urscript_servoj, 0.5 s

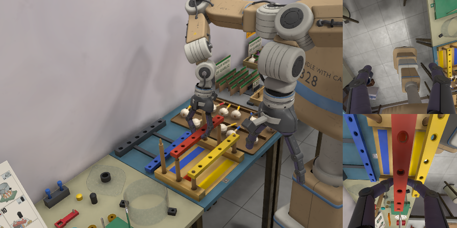R joints 90 83 -118 137 -56 -28 29, 252 -387 166, 23 6 -97, -26 97 0, 23, tips 0 -19 145, 0 20 146. L joints 133 0 -116 80 -72 46 -102, 399 92 430, 0 0 -100, 0 -100 0, 126, tips 0 75 146, 0 -74 147. Torso joints 635. Base. Camera 917 537 994, -43 -72 -54, -82 56 -8
servoj([1.5722, 1.4549, -2.0663, 2.3843, -0.9861, -0.4874, 0.5128]) # right
rq_move(208) # right
set_thumb([0.000, -0.019, 0.145]) # right
set_index([0.000, 0.020, 0.146]) # right
servoj([2.3186, -0.0018, -2.0326, 1.4043, -1.2585, 0.8068, -1.7843]) # left
rq_move(0) # left
set_thumb([0.000, 0.075, 0.146]) # left
set_index([0.000, -0.074, 0.147]) # left
set_torso([0.635])
set_base([0.000, 0.000, 0.0000])

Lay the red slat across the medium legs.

servoj([1.4825, 1.4326, -2.1022, 2.3183, -0.8485, -0.5322, 0.4147]) # right
rq_move(238) # right
set_thumb([0.000, 0.008, 0.132]) # right
set_index([0.000, -0.020, 0.124]) # right
servoj([2.3184, -0.0040, -2.0338, 1.4015, -1.2586, 0.8081, -1.7855]) # left
set_base([0.000, 0.000, -0.0002])
